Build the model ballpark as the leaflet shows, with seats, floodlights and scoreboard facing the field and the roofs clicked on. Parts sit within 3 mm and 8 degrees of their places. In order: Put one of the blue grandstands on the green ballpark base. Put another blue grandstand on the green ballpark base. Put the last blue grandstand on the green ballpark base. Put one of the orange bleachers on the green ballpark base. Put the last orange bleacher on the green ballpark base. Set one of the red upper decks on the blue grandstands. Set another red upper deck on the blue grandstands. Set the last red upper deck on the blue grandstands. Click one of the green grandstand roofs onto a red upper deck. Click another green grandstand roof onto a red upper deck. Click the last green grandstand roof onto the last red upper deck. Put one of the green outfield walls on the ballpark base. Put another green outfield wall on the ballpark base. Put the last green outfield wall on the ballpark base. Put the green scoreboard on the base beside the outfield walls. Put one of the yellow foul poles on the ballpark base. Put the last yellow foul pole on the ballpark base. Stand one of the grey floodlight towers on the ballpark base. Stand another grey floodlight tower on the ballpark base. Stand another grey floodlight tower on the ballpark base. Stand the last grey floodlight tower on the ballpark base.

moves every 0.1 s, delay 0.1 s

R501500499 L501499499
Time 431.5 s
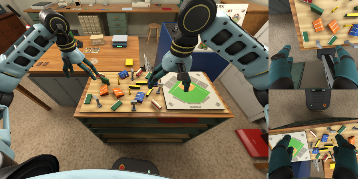C551 R532568311500600500401500512112t519434631i519566631m481566631r481434631e595546283 L436581339500600500599500488112t519566631i519434631m481434631r481566631e392557284 E507551

B500499503
B501498512
B502497524
R500499499 B503495536
B504493547
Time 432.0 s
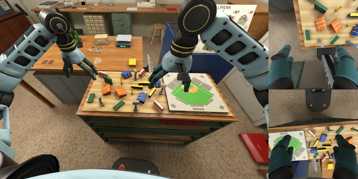C551 R532568311500600500401500512112t519434631i519566631m481566631r481434631e596546281 L436581339500600500599500488112t519566631i519434631m481434631r481566631e393557286 E507551

B505491557
B506490564
B507490569
B507489573
B507489576
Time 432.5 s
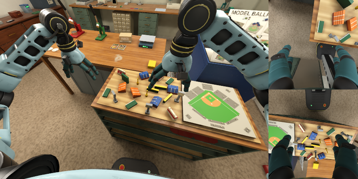C551 R532568311500600500401500512112t519434631i519566631m481566631r481434631e596546280 L436581339500600500599500488112t519566631i519434631m481434631r481566631e393557287 E507551

B507489576
L500499498 B507489573
B507489569
B506491563
B505492555
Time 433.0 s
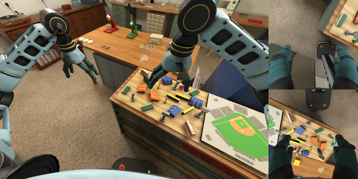C551 R532568311500600500401500512112t519434631i519566631m481566631r481434631e596546280 L436581339500600500599500488112t519566631i519434631m481434631r481566631e393557287 E507551

B504493546
B503495535
B502497523
B501498511
hold
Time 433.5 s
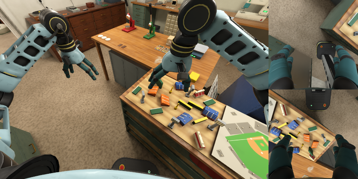C551 R532568311500600500401500512112t519434631i519566631m481566631r481434631e595546282 L436581339500600500599500488112t519566631i519434631m481434631r481566631e392557285 E507551

hold
hold
hold
hold
E488501
E462502
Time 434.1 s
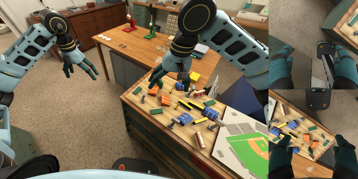C551 R532568311500600500401500512112t519434631i519566631m481566631r481434631e595546283 L436581339500600500599500488112t519566631i519434631m481434631r481566631e392557284 E507551

E428504
E400505
E386506
E392505
E416504
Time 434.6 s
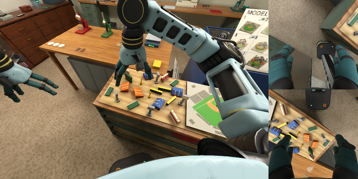C552 R493568317500600500405500468112t519434631i519566631m481566631r481434631e562546319 L394581301500600500595500532112t519566631i519434631m481434631r481566631e378557233 E481552

E450502
hold
hold
hold
hold
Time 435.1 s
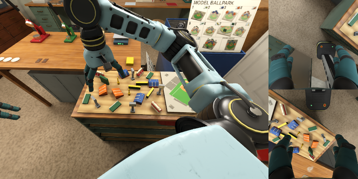C553 R473568313500600500415500447112t519434631i519566631m481566631r481434631e539545331 L380581275500600500585500553112t519566631i519434631m481434631r481566631e380557205 E468553

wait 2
R512505508500502500500t500508500i500492500m500492500r500508500e515495501
R523511518500503500500t500512500i500488500m500488500r500512500e535492502
R538518530500506500500t500511500e556487500
R548523538500509500500t500511499i500489499m500489499r500511499e566484495
R555526544500512500500t500502500i500499500m500499500r500501500e569492490
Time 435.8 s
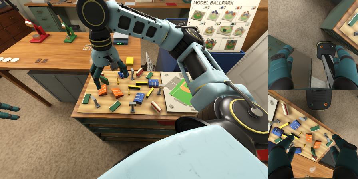C553 R480572320500600500413500451093t519446631i519555631m481555631r481445631e555542331 L380581274500600500585500553112t519566631i519434631m481434631r481566631e380557205 E468553

R558528546500514500500t500508500i500488501m500488501r500512501
R559528548500516500500t500504500i500496500m500496500r500504500
R559529548500517500500
R559530548500518500500t500503500i500497500m500497500r500503500
R559531548501517499500t500513499i500482499m500482499r500518499
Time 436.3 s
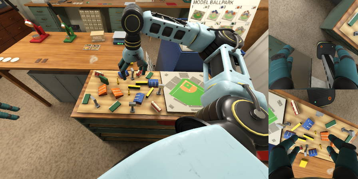C553 R501582338499600499405499468077t519453631i519547632m481547632r481453632e575544325 L380580274500600500585500553112t519566631i519434631m481434631r481566631e380557205 E468553

R558532547501517499500t500499500i500500499m500500499r500500499
R557534546501516499500i500503499m500503499r500497499
R554535543501514499500
R548535539501512499500t500497500i500505500m500505500r500495500
R538534530501509499500
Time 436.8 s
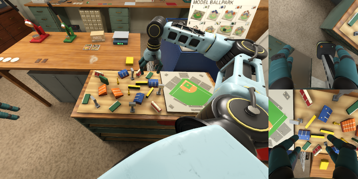C553 R524596357499600499400499490075t519454631i519545631m481545631r481455631e589548317 L380580274500600500585500553112t519566631i519434631m481434631r481566631e380557205 E468553

R527531521501506499500
R515521512
hold
hold
hold
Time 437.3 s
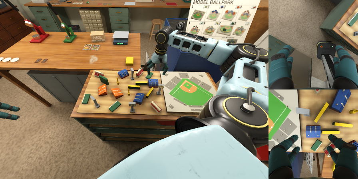C553 R535607366500600499400500499077t519453631i519547631m481547631r481453631e592550315 L380580274500600500585500553112t519566631i519434631m481434631r481566631e379557205 E468553

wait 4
R500499498
hold
R500499498
hold
hold
R500518499500501500500
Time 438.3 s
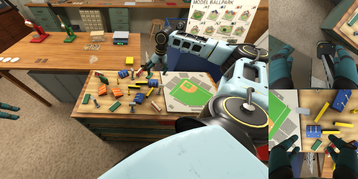C553 R535607366500600500400500499077t519453631i519547631m481547631r481453631e592550315 L380580274500600500585500553112t519566631i519434631m481434631r481566631e380557205 E468553

R499537499
R499552499
R500555499
R500549499
R501540499e494506504
